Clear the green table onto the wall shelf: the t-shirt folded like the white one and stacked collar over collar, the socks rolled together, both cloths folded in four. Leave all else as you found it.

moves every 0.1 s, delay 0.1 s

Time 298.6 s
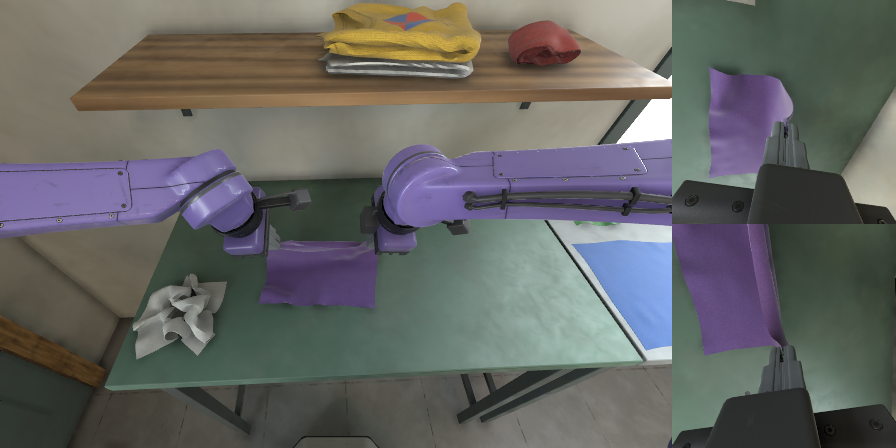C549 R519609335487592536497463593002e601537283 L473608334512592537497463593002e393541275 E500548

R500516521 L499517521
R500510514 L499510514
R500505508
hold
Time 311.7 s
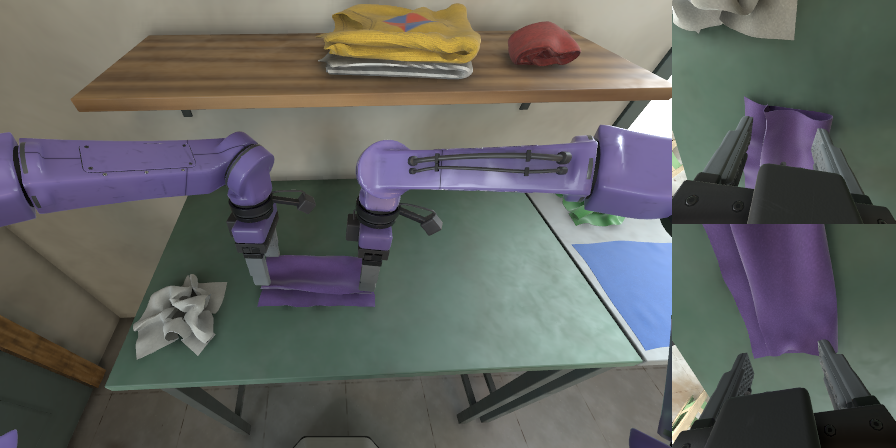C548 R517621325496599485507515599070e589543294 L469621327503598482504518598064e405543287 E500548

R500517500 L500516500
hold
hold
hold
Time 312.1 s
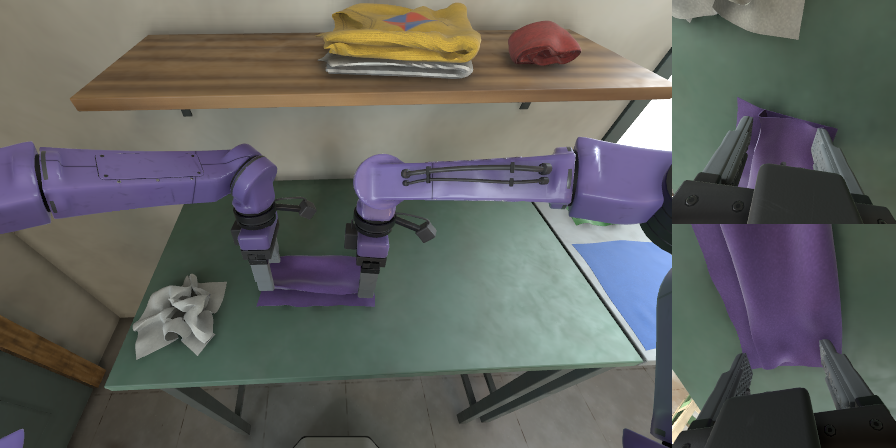C549 R516627325496599484506516598073e588546296 L469627327503598480499520598064e405546289 E500548

hold
L500501500
hold
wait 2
R499498501494500501495 L500500500496500500500
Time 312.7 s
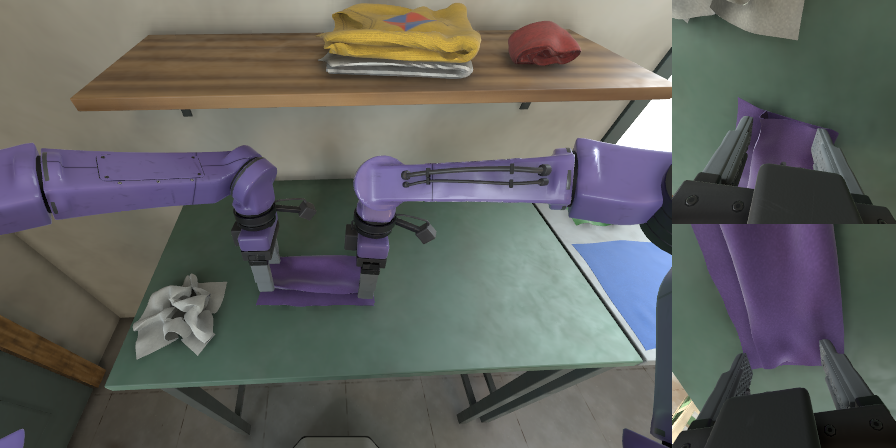C548 R516627325496599484506516599073e589546296 L469627327503598480499520598064e405546289 E500548

R499498503489500501491 L500499501493500499494
R499498504488500501500 L500500502492500499500
R500500505491500501495 L500500503494500499496
R500501504497500500500 L501501503498500500500
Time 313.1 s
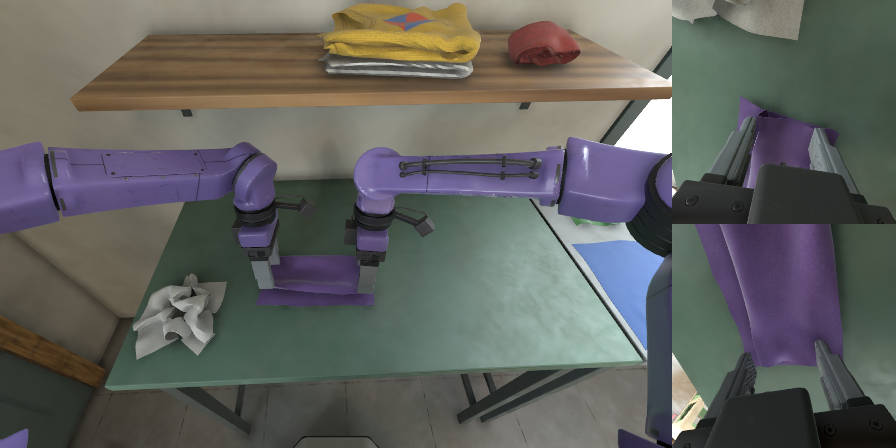C549 R516626326495596474505527596059e586548297 L469627328504596473499527596054e407547290 E500548

R500501503502500500494 L501501503502500500494
R500502503504500500500 L501502503504500500500
R500502503504500500496 L500503504505500500496
R500503503505500500500 L499503504506500500500
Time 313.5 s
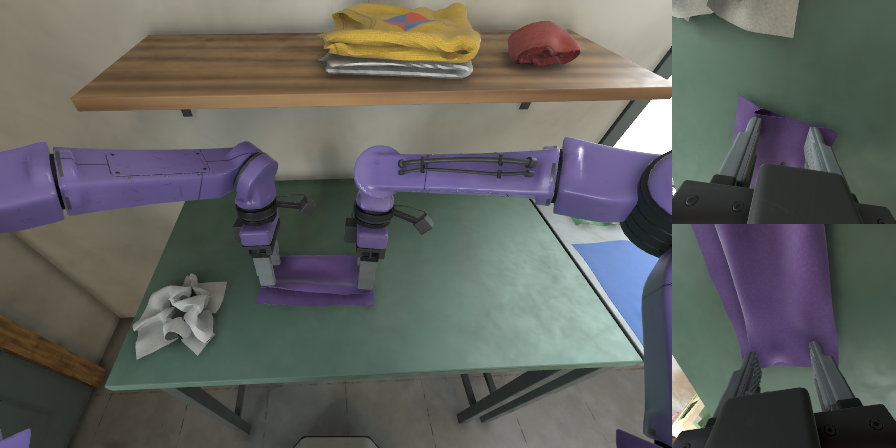C548 R516627327495597476505525597049e586548298 L469627329504597476499524597044e407547291 E500548

R500502503506500500500 L499503503507500500500
R500501502506500500500 L500502502506500500500
L500501501
hold
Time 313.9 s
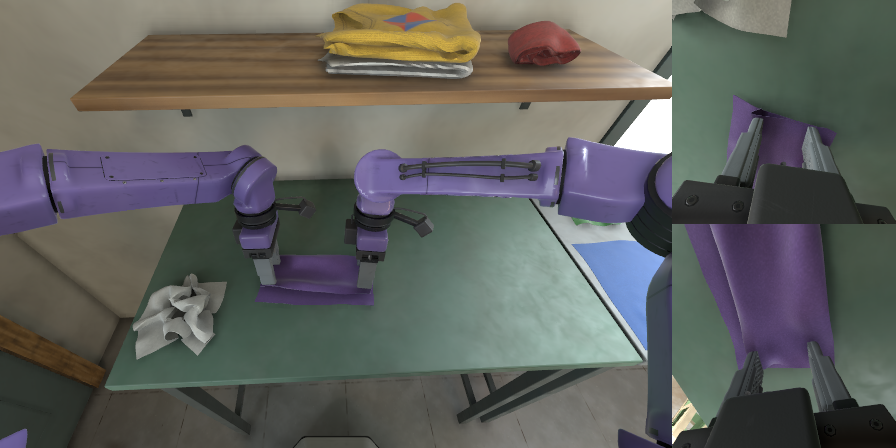C548 R516627328495598481505519598049e587547297 L469628330504598482499518598044e405546290 E500548

hold
hold
hold
R501495499503500499500 L500494499505499500500
R501490497507500499491e506492494 L500489498508499500496
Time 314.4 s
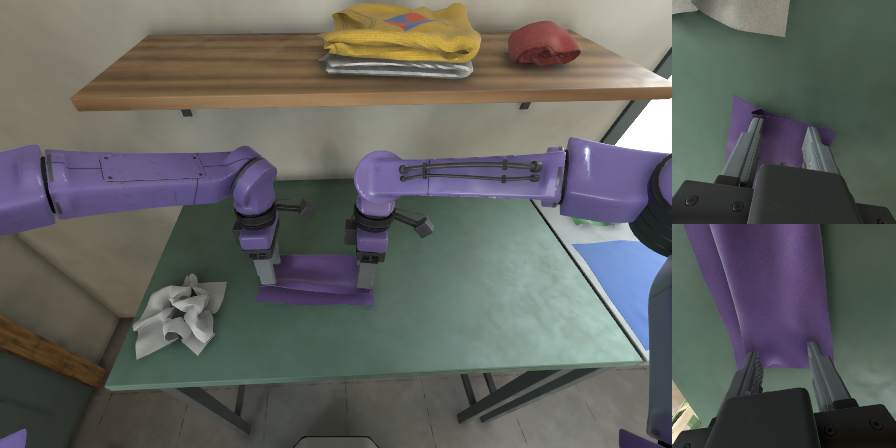C548 R516627328495598482505518598049e587547297 L469628330504598483499518598044e405546289 E500548

R500488490509499500500 L500486492510502499500
R498489482510498501485 L500487486509505498494
R497493477511499501500 L500491481509505498500
R497496477511500500500 L500495481510504499500
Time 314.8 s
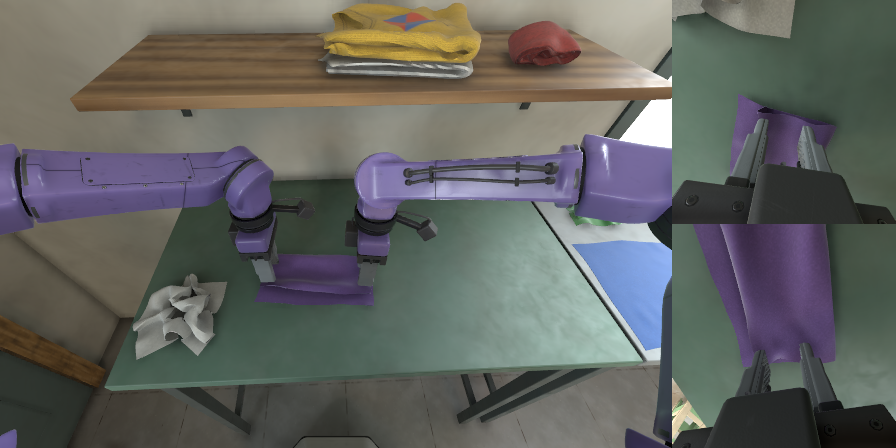C548 R516625326495599489505511599034e590544295 L469625328505599491500509600034e402544286 E500548

R498499482508500500500 L501498486
R499499489 L501499492505501500500
hold
L500500499
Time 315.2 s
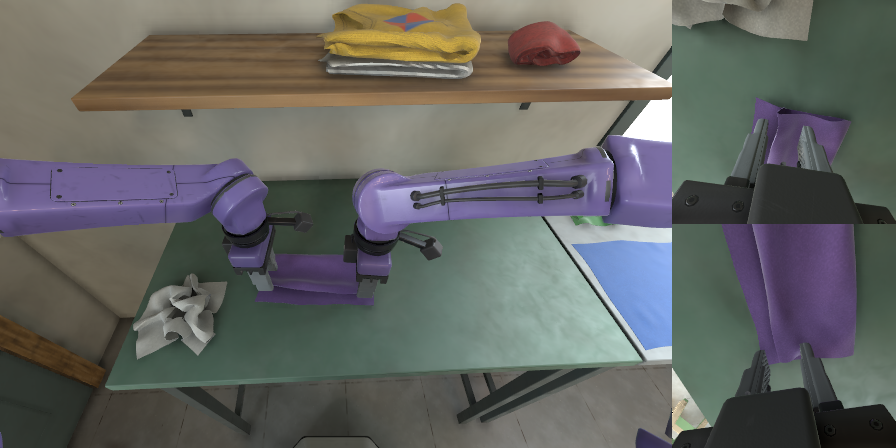C548 R515624320495600500504501600034e592540292 L469623323505600500504500600034e398543282 E500548

hold
hold
R500505498497500500496 L499506499496501500496
R500511497494501500500 L499511498492501500500
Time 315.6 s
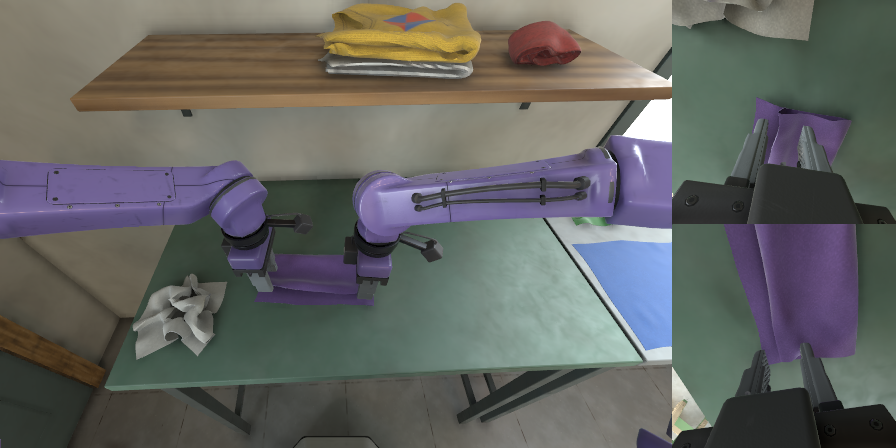C548 R515624320495600499504501600032e592540291 L469624323505600500504500600034e398543282 E500548

R501514497492501501500 L500515498490501500500
R500513499492501501491 L500513500491500501491
R500509502 L500509501
R500505504497500500492 L500504504497500500492
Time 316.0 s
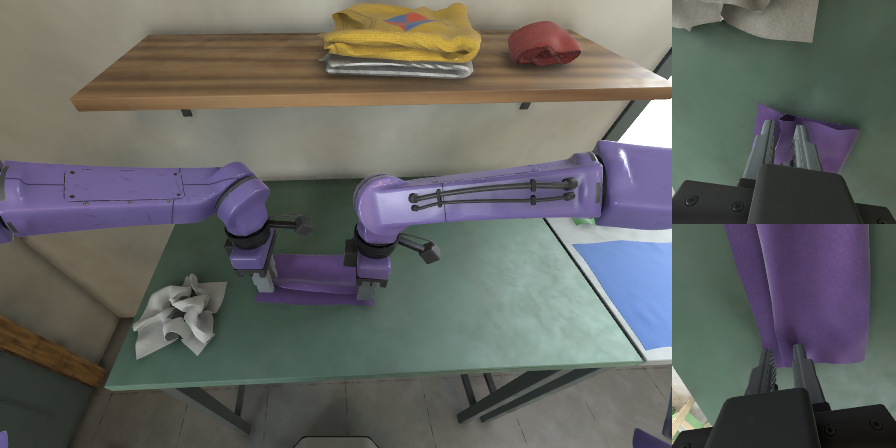C549 R516627319494600492505508600021e591543293 L469628322505599491505509599021e400545285 E500548

R500502505 L500502505
R500501507500500500494e499505503 L500501507500500500494
R500501508500500500494e499506503 L500501508500500500494
R500501508500500500495 L500501508500500500495
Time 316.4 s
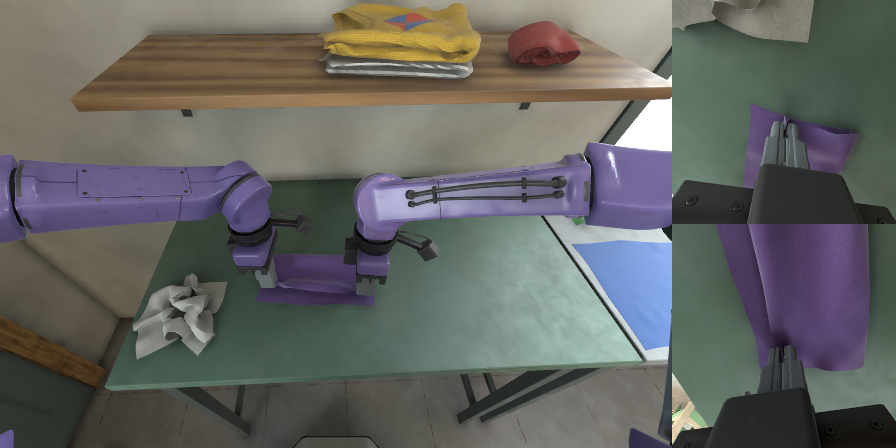C548 R516628321494599490505510599004e591545294 L469628324505599489505511599003e401545286 E500548

R500500506 L500501506
hold
R500500502
hold
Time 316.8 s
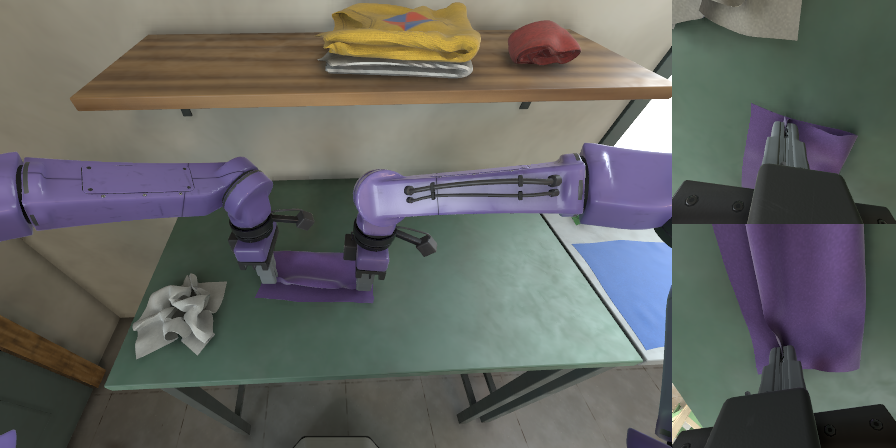C548 R515628322494599490505510599002e590545295 L469628326505599489505511599002e402546287 E500548

hold
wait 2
R499497497506500500500 L499497499506500500500
R499493494511499500500 L500494496512500500500
R499492489515499499500 L500492491516500500500
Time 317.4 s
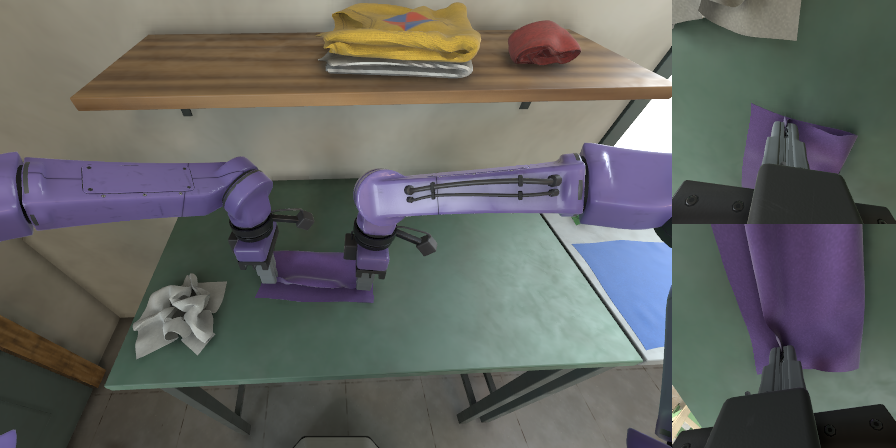C549 R516628322494599491505509599002e590545294 L469628326505599490505510599002e401546286 E500548

R500492485516500499500 L501492486517501499500e486488481
R500496484516500499500 L501495484516500499500
R501499485514500499528 L501499485514500499528
R500500488511500499500 L500500487511500499500
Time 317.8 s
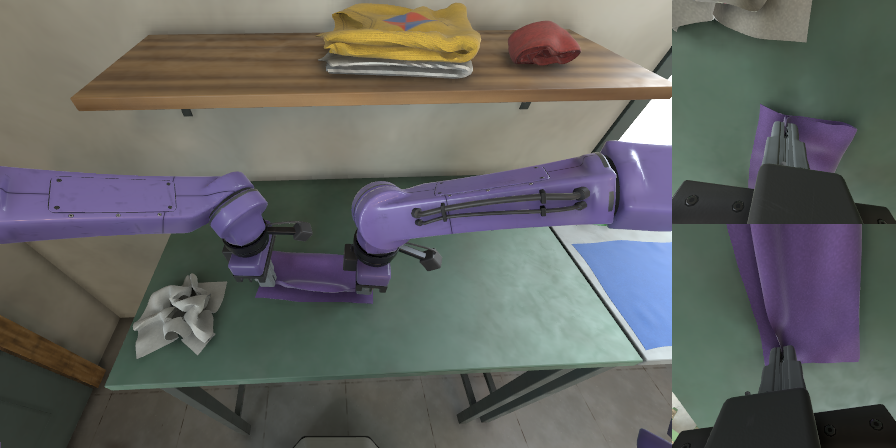C548 R515626318495599510505491599007e592538290 L469626322505599509505491599002e396542280 E500548

R499499490507500500500 L499499490
L499498494504500500500
R500497497e502500499 L500498496
R500491498e503499497 L500491498
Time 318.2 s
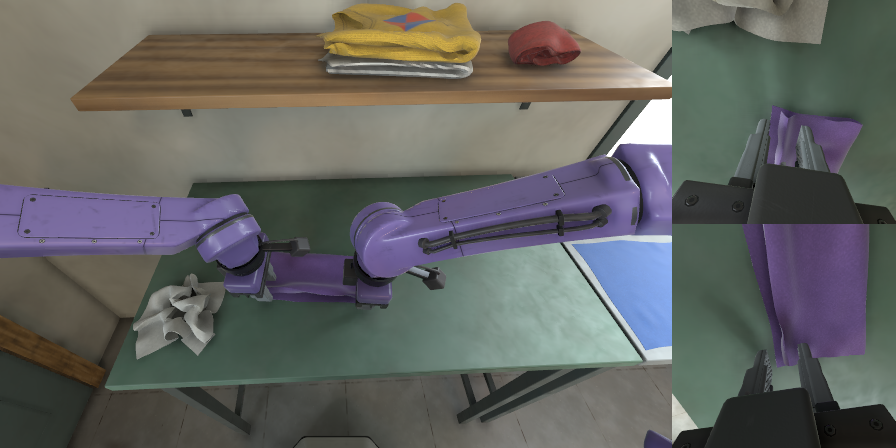C548 R515626315496598518505483598030e592535288 L469626319506598517505483598030e395541278 E500548

R501483498e505496494 L500483498
R501476498e506492491 L500476499500501500500
R501474498e506491490 L500474500
R501481499e504494493 L500481501
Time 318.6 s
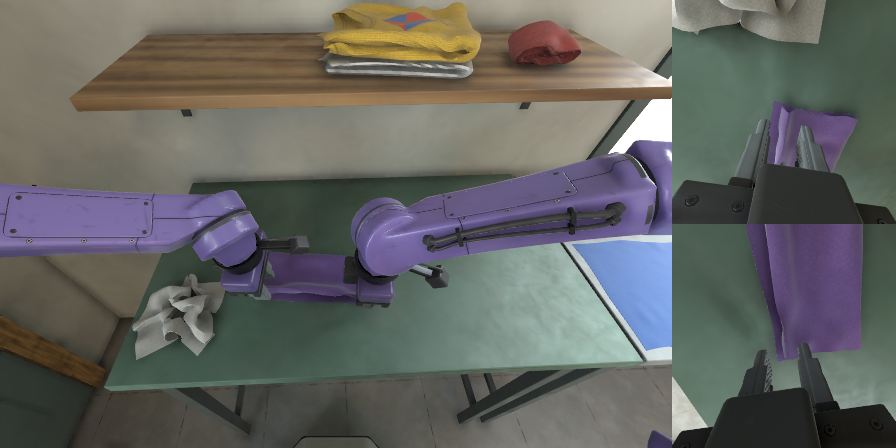C549 R515622315495598518505483598030e593534287 L469622319506598517505482598030e394540276 E500548

L500489501
hold
hold
R500499500
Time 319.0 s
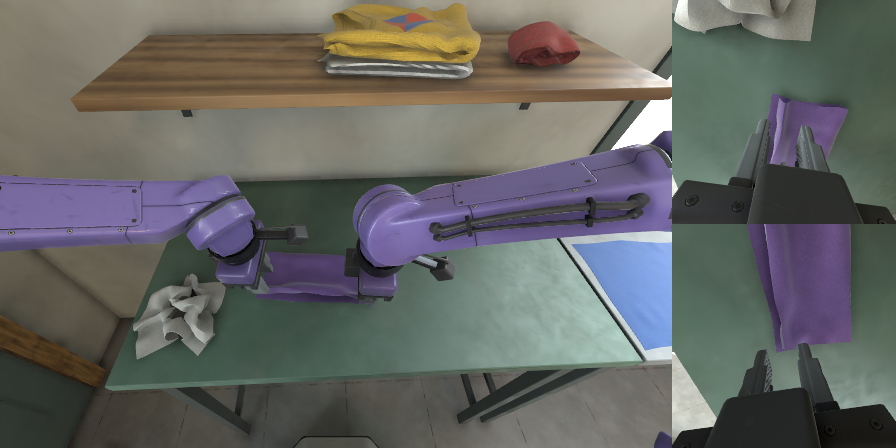C549 R516617315495598517505483598030e594533285 L469617319506598517505482598030e393539274 E500548

hold
R501499500 L500500500500501500500
R503498500 L500499501500504501500
R507497501 L500498503500508501500
R511495501 L499497504501513503500
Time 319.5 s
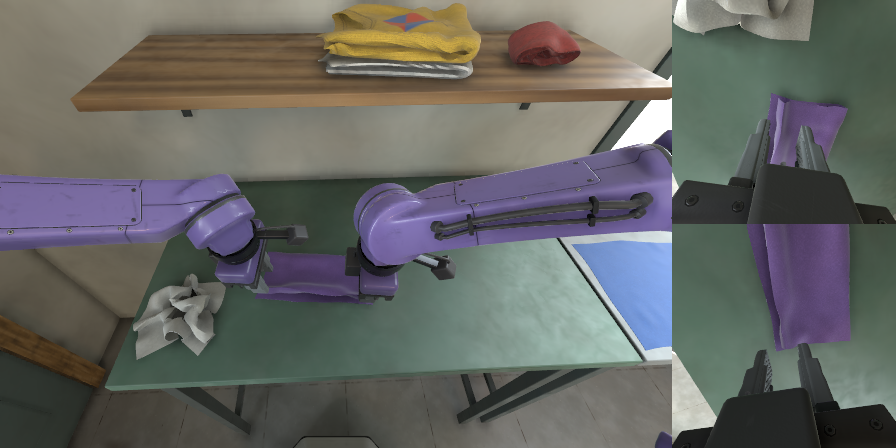C548 R516617315495598518505483598030e595533284 L469617319506598517509483598030e394539274 E500548

R515493501500500501500 L499497505501518503500
R518492501500499501500 L499497506501521504500
R520491501500499502500 L499497507501523504500
R520492501 L499498507502523505500
